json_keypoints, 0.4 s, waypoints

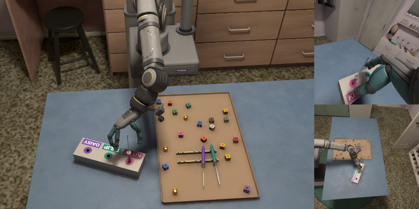R 639 -119 954, 34 5 -94, 17 -99 0, 63, tips 13 3 104, 20 79 107, 5 80 105. Base. Camera 1356 -87 1852, -70 6 -71, 8 100 0
{"arm": {"points": [598.5, -125.3, 1067.1, 632.1, -77.7, 954.2, 646.2, -159.9, 954.5], "thumb": [12.8, 3.4, 104.3], "index": [19.8, 79.1, 107.2], "middle": [5.4, 79.6, 104.9]}, "base": [0.0, 0.0, 0.000]}

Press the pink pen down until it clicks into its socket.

{"arm": {"points": [609.7, -121.7, 1066.6, 644.1, -77.9, 953.7, 656.8, -152.3, 954.0], "thumb": [12.8, 11.9, 104.3], "index": [19.7, 87.1, 105.1], "middle": [5.4, 71.0, 104.9]}, "base": [0.0, -0.1, 0.001]}
